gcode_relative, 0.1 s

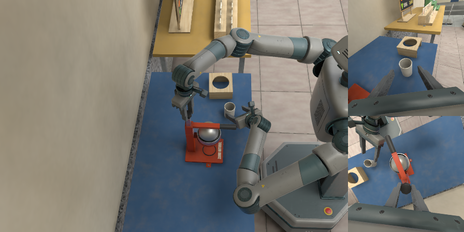R 695 66 336, 0 0 -100, 55 84 0, 34. L 471 -102 109, 36 -70 -62, -88 -47 0, 82. Base. Camera 579 901 1581, 12 -55 -83, -99 -6 -10

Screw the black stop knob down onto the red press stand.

T1 G91 G1 X0.0 Y-0.4 Z-0.1 A0.0 B0.0 C-11.8 S29.5
